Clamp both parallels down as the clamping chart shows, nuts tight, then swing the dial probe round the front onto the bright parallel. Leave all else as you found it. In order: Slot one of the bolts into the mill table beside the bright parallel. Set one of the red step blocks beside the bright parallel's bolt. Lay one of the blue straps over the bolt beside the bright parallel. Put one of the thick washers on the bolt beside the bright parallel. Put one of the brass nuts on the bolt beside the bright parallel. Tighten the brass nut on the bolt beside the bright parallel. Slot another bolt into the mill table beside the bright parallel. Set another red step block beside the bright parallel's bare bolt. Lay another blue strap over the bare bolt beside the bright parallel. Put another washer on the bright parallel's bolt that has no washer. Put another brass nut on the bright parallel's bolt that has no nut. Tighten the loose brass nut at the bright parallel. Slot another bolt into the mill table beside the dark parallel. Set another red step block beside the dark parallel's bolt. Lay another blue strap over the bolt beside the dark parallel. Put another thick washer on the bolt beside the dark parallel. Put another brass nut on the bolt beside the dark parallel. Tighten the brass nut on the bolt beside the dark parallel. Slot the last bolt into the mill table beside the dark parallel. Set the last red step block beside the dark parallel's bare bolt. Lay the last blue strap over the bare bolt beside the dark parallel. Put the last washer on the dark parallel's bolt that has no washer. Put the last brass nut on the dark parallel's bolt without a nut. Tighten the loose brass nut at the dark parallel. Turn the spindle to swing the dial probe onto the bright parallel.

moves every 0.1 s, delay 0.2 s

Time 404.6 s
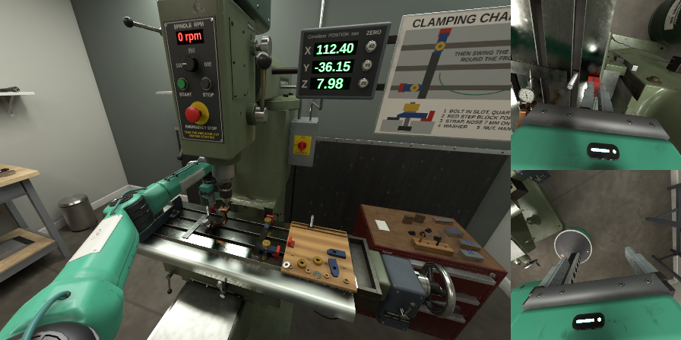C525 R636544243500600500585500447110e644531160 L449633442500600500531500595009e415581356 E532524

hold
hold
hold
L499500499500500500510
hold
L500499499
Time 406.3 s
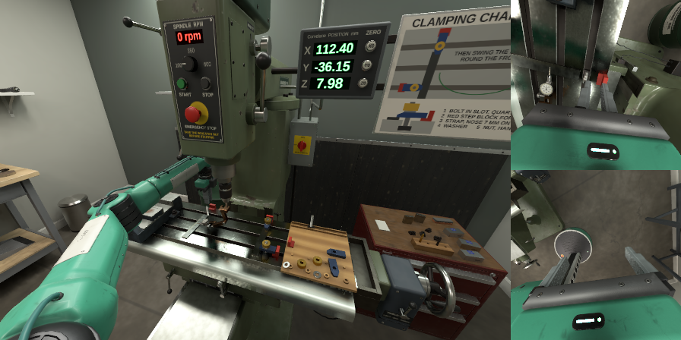C525 R636544243500600500585500447110e644531160 L444624433499600501524500597022e402577350 E532524

L470500441500484499500
L474499439500484499500
L478499436499484500500
L484500436499484499503
L496500438499485499500
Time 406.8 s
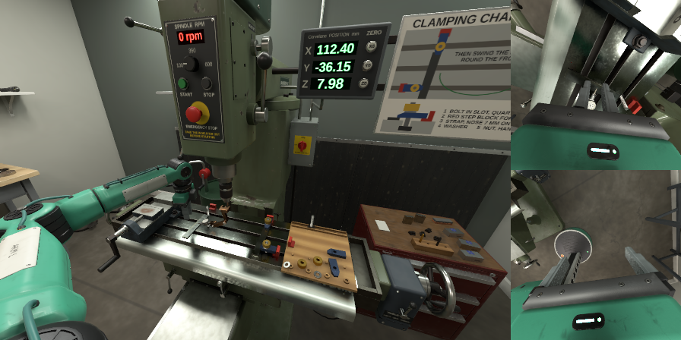C525 R636543243500600500585500447110e645531160 L431624407500600502499498600022e379572333 E532524

L510500443499485499500
L529501452499485499500
L545502460499485499500
L556501470499485500500
L561501476499484500503
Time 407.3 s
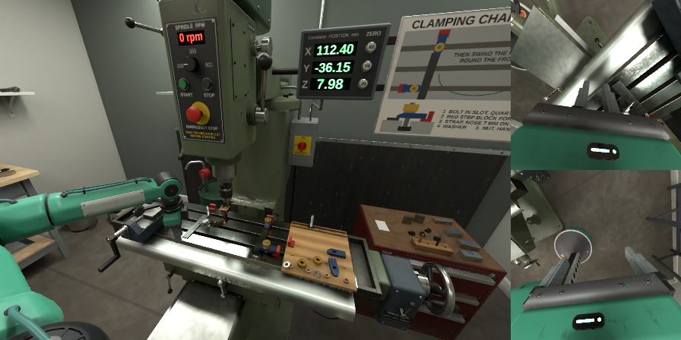C524 R636544244500600500585500447110e645531161 L439624376500600501468499595025e367562317 E532524

L564501478499484499500e531526540
L563501479500484499500
L564499480500484499500
L563500481500484499500
L564501483500484499500
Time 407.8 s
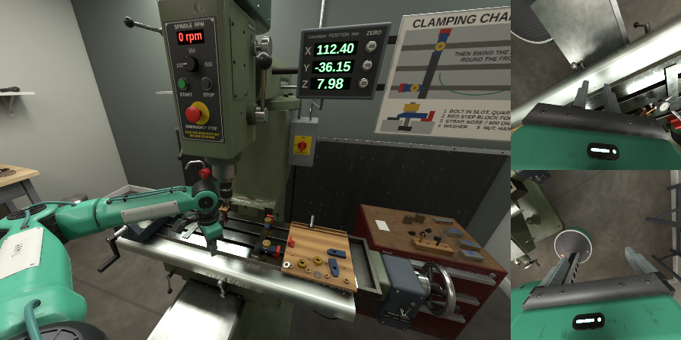C524 R636544244500600500585500447110e644531161 L469625365499600501443499582028e379573333 E532524

L564501486500484499503e561520536
L564500489500484499500
L565500491500484499500
L565500492500484499500
L565500494500484499500
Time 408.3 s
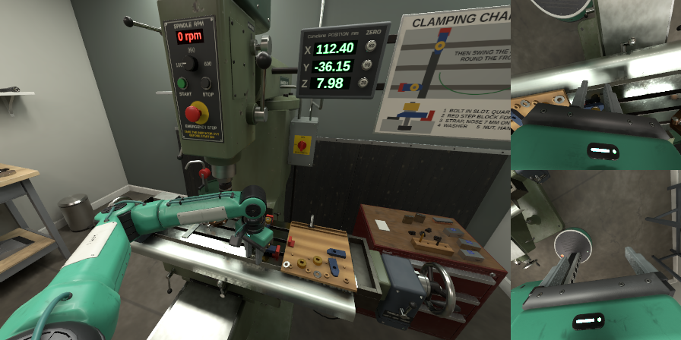C525 R636543243500600500585500447110e644531161 L504625358500600501421499562031e409585353 E532524

L564500495500484499500e566498513
L563500496500484500503e564490510
L561499498501485499500e563495504
L558501497501486499500e559501499
L550500498500488499500e550500496
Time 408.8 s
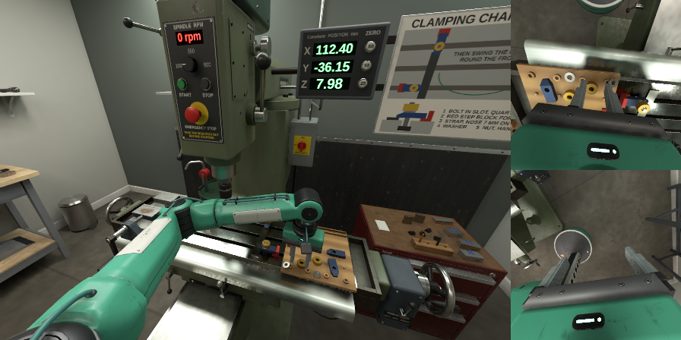C524 R636544243500600500585500447110e644531160 L543626355499600500406499533034e452588362 E532524

L540500498500490499500
L528500499501492499500
L517500500501495499500
L509499500500497499500
L503499500
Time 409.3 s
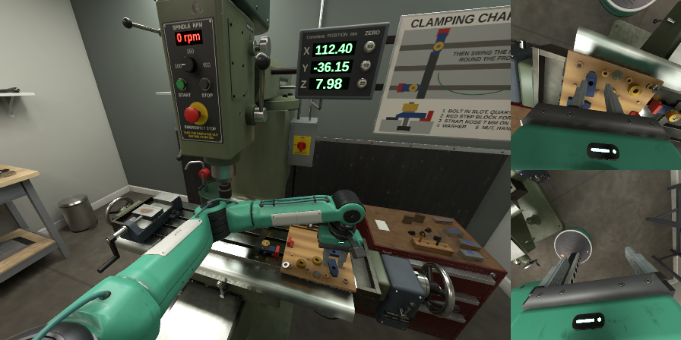C524 R636544243500600500585500447110e643531160 L563627354499600501401499516034e471588360 E532524

hold
hold
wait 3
L497499501
hold
L498500500
